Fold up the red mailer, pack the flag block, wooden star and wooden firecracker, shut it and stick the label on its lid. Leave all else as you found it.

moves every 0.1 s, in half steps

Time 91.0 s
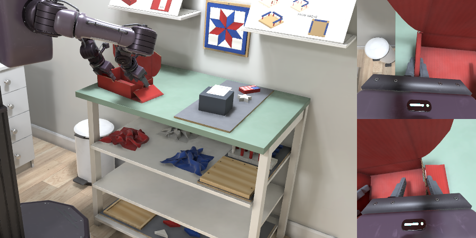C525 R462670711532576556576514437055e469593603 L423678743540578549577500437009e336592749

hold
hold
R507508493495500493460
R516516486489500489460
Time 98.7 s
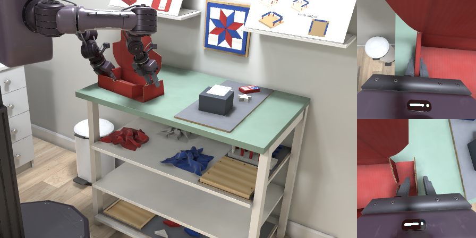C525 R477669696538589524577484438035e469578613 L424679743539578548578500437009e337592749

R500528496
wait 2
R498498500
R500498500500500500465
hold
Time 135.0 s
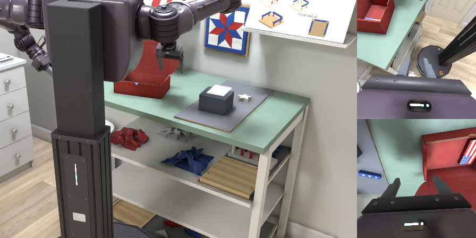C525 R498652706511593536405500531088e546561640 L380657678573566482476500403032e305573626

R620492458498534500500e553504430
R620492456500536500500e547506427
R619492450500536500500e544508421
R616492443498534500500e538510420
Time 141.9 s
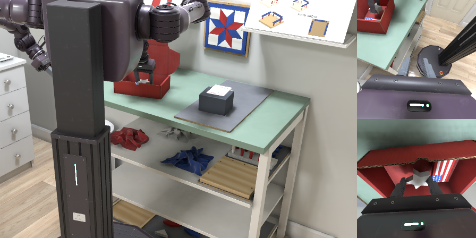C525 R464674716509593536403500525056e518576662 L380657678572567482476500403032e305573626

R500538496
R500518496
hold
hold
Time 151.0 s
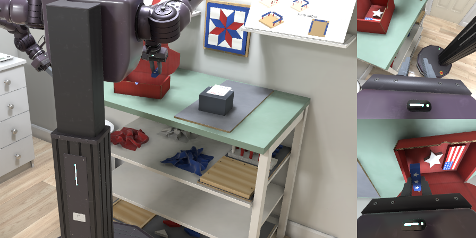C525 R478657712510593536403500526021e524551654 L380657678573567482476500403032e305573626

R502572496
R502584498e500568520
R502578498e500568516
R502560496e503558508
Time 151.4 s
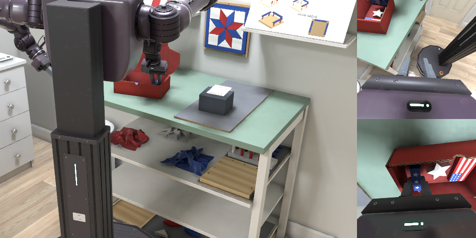C525 R478674712510593536403500526021e523564658 L380657678572567482476500403032e305573626

R500536496e508550503
R502516496e508530499
hold
R500500498
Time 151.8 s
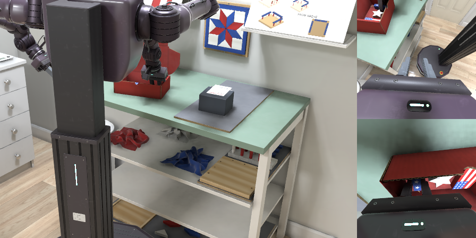C525 R478679712510593536403500526021e525570658 L380657678573567482476500403032e305573626

hold
R500500498500500500510
R500500498500500500509
hold
hold
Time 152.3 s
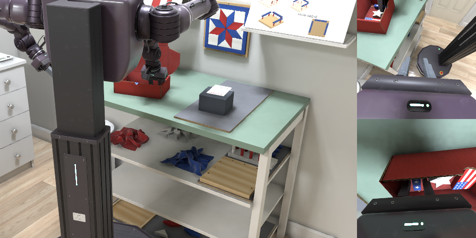C525 R478680712510593536403500526031e525570658 L380657678573567482476500403032e305573626

hold
hold
R500494498
R500468498
R502440498
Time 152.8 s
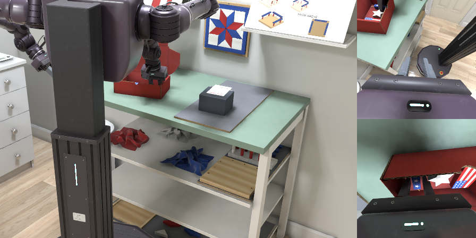C525 R478677712510593536403500526030e525569658 L380657678573567482476500403032e305573626

R502430498
R502434498
R502460498
R500486498
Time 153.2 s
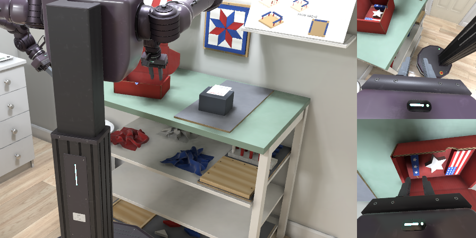C525 R478664712510593536403500526030e528562656 L380657678573566482476500403032e305573626

hold
hold
R506458497491476493506e497464494 L513474508508514499504
R513418495484454484500 L528452517519530496500
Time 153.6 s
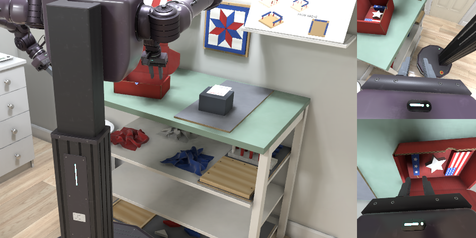C525 R478661712509594534402503518030e528559655 L381655679572567481472502404032e305573627

R516418498482450484500 L541460529531546494500
R520440498481452488500 L551480542539560493500
R522456501485460490500 L557492549543568493500
R522466503489466493500 L556496551545568493500
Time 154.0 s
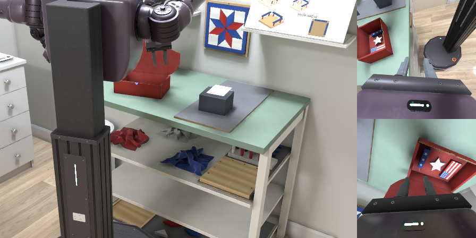C525 R482646712509596525403514482036e528548651 L391650688565570470436529429036e309577645

R522470501489470495500 L554492553545568493500
R523470497491472495500 L552486555545566493500e557502597
R521470496491472495500 L555478561547566492500e564488590
R520470498490470497500 L557470565548566490500e568470585
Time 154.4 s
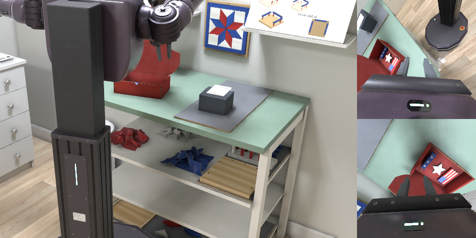C525 R487640712508598519410515459036e529544648 L403647701553578465415550483036e321578666

R520468502490468497500 L560460568548564486500e570452571
R522468505488468497500e486478496 L562448572548562484500e569446565
R519468508490468497500 L560442570548562484500e570440551
R517470512490468499500 L556444569548564486500e575440545
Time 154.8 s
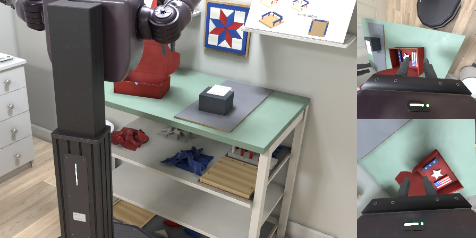C525 R491633714506599513424513437036e527539646 L416637717546584470428555543036e336566679

R514474516490468499500 L550448566548566490500e582444540
R514476520492468499500 L545458564547566496500
R515480522492468501500 L535470563546566505500
R515482522492470501500 L527480560542566515500
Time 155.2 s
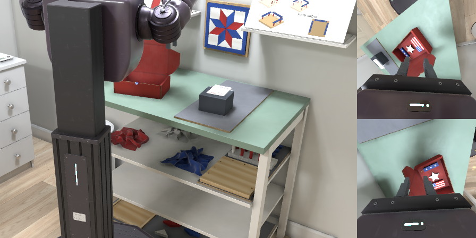C525 R494628719504600507442508419036e523537648 L426628732536591480464533587036e354554686

R517486522492470501500 L524490551540566523500
R517492522492468503500e473512523 L523498543537566529500
R520508520492464503500e476526529 L521508531530566532500
R520520519492462503500 L518518518522560531500
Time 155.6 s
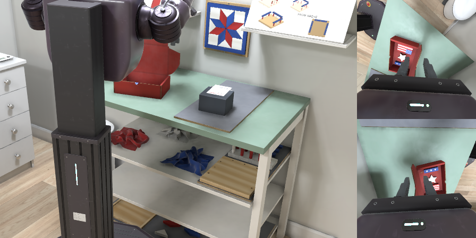C525 R498627724501600501464501407036e518539652 L431627743509599494510505599036e377545688

R513516510496476503500 L509514507512536520500
hold
hold
R495496495500500498500
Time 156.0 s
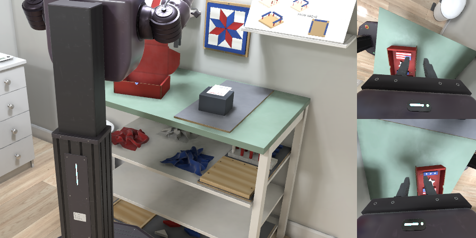C525 R500629726499600499474498403036e517540653 L433629744500600498526502597036e384544687

hold
hold
hold
hold
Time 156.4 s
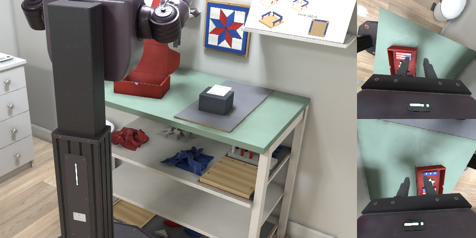C525 R500629726500600498474498403036e516540653 L432629744500600498526502597036e384544687

hold
R499500494 L499500494
hold
hold
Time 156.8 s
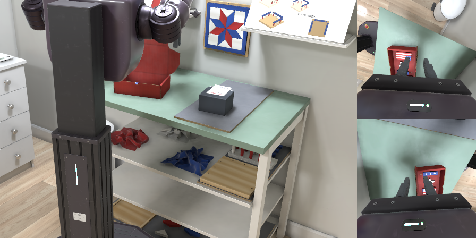C525 R500629726500600499474499403036e516540653 L432629744500600498526502597036e384544687

hold
R500526498498500500500e498532516 L498526498500500502500
R500554500e499548524 L498554500498500502500
R500566500498500502500e499548522 L500566500
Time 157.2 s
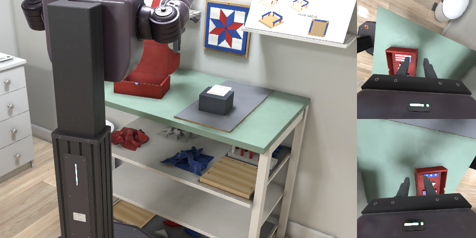C525 R500637726500600497474497403036e517545655 L432637744499600497526503597036e385547688

R498560498e502544518 L498560498
R498536496e503532512 L497536494
hold
hold
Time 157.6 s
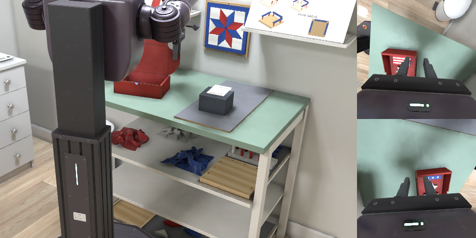C525 R500644726499600497474497403036e518550657 L432644744499600497526503597036e385551690

hold
hold
R500500498
L498500500
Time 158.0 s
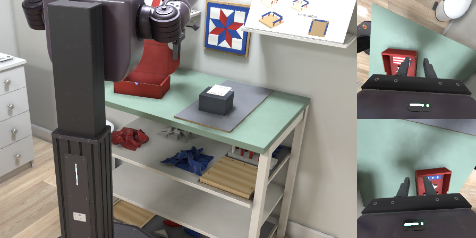C525 R500644726499600497474497403036e518550657 L432644744499600497526503597036e385551690

R498500498
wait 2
R500498496
hold
R500498496500500500464 L498498498500500500464
hold
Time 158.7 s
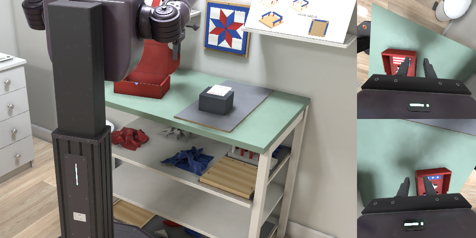C525 R500644726499600497474497403036e518551657 L432644744499600497526503597036e385551690

hold
hold
hold
hold
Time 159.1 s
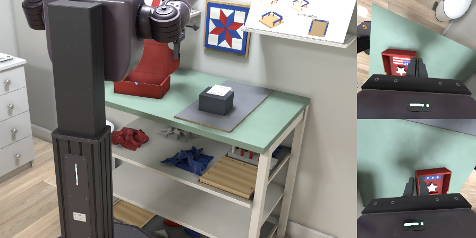C525 R500644726499600497474497403006e518551657 L432644744499600497526503597002e385551690

hold
hold
R497498492500514498500 L499500492502486500500
R494498485500540498500 L498500484502460500500
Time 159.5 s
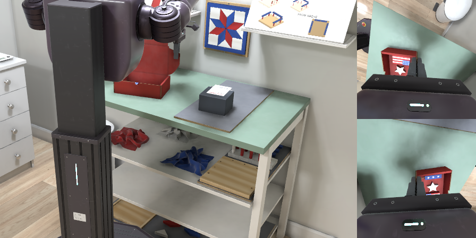C525 R500644725499600497466497406003e519551657 L432644743500600498517502599002e384551690

R490498479500556498500 L499500476502444500500
R487500476502562498500 L501500474502438500500
R485500478502562498500 L503500474502438500500
R482500480504562498500 L505500472504438498500
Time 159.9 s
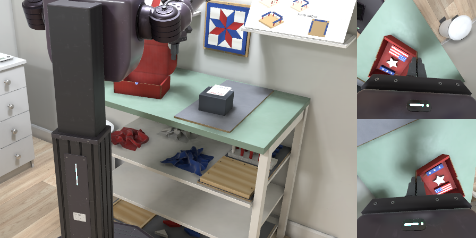C525 R497644721500600500427500431002e524553655 L432644738500600500471500596002e378553691

R480500480504562498500 L505500472504438498500
R480502481506562501500 L507502473506438497500
R478502483508562501500e508504497 L511502475507438495500e488502499
R478502483508562501500e502496496 L513502475507438495500e494494497
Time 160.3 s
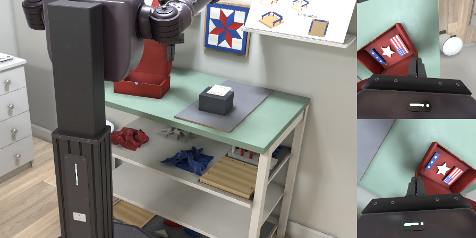C525 R493644718501600505404503472002e529554653 L434644733501600505430497571002e373554691

R478504485510562501500e504502498 L515504478507438493500e494504499
R477504489512560503500 L515504480509440491500
R477504489512560503500 L515504480509440491500
R477504491513560506500 L516506482509440489500
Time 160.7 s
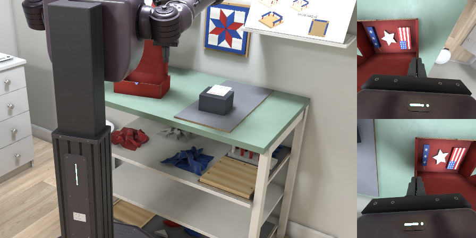C525 R488645716503599513402501519002e531556652 L437645729503599513405499532002e370556691

R481510488522546503500 L509510479520454486500
R489518476535522496500 L499518474534478486500
R492526469544506489500 L492526469544494487500
R494530467546500487500 L490530469546500489500
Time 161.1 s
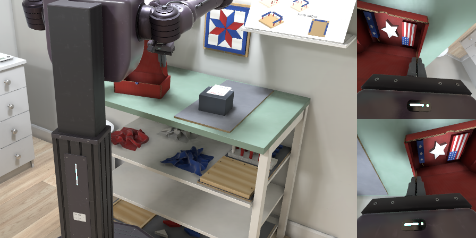C525 R485650711511591540406497533002e536559649 L437650724511591540402504518002e362559690

R495532473546500487500 L491532475546500489500
R497534477546500487500 L494534479546500487500
R496526483535500492500 L496526483535500490500
R497512492517500496500 L497510492517498496500
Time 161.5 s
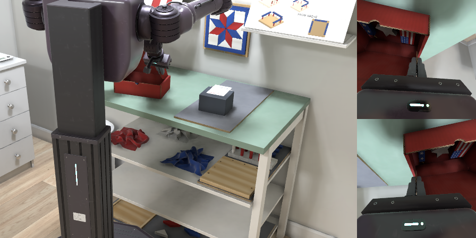C525 R484656707517575564405494531003e536564650 L436656720517574564402506520002e360565691

R500502496 L498502498
L500498500500500500500
L498498498
hold
L498498498500498500540
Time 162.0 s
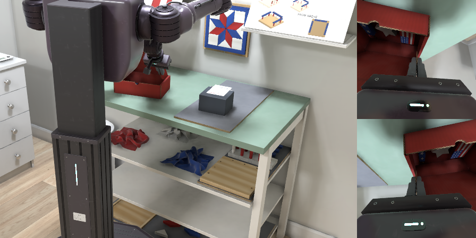C525 R484656707517575564405495531002e536564651 L436656720517574565402506520002e360566691

L500498498500498500540
L500498500500500500540
L498498498500500500540
L500498498500500500536
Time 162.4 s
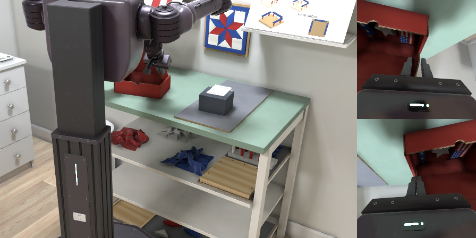C525 R484656707517575564405495531002e536564650 L436656720517574564402506519030e360566691

hold
L500500498
hold
L497488488
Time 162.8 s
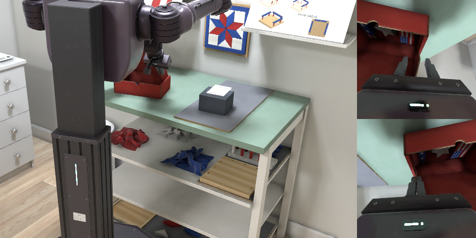C525 R484656707517575564405495531002e536564650 L436656720517575564402506520045e360566691

L493470473
L492460465
L490458463
L485466470491498491500e462478483
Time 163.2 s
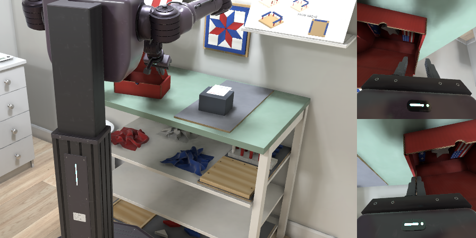C525 R484656707517575564405495531002e536564650 L434647712518575564402507520045e359562690

L478478485477498473500e387494452
L471486492465498460500e344522423
L471490492456500448500e348542403
L477492487450500444500
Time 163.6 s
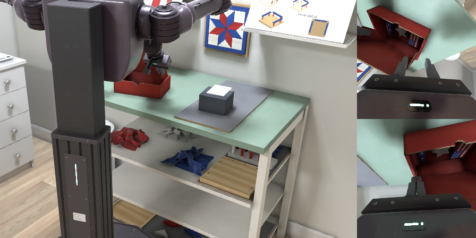C525 R484656707517575564405495532002e536564651 L428645710542581541410542510045e331565675

L480496481447500441500
L482498480447500441500
L483492488444500443500
L486482498442502447500
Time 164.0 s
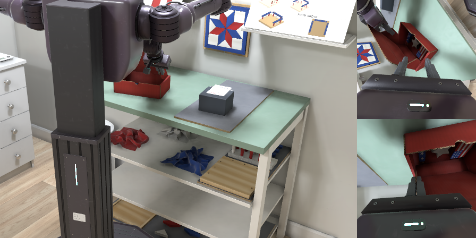C525 R484656707517575564405495531002e536564651 L424643707574566509436575484045e315574657

L493474509442504447500
L498468516442504449500
L500466520439504450500
L499468522439506450500
